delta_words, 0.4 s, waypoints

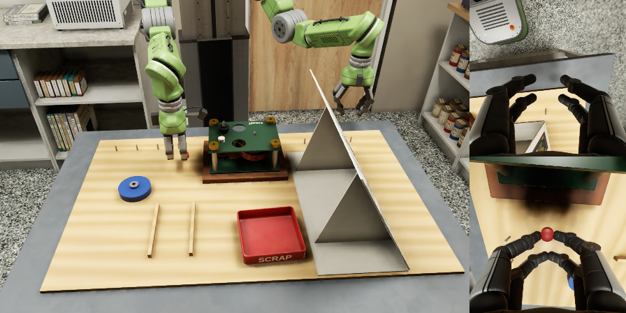R -169 646 847, 0 100 1, 13 1 -99, 16, tips 19 -16 146, 18 16 146, -18 6 143, -18 -5 143. L 354 629 1046, 0 100 1, 99 0 -11, 38, tips 18 27 147, 18 -27 147, -18 -27 147, -18 27 147. Base. Camera 698, -1 61 79, 100 2 0

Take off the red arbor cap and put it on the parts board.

R down 28 near 1 tipnear 1 close 15t500512495i500481492m500493497r500507496 L right 0 open 1t500500500i500500500m500500500r500500500 B500500500
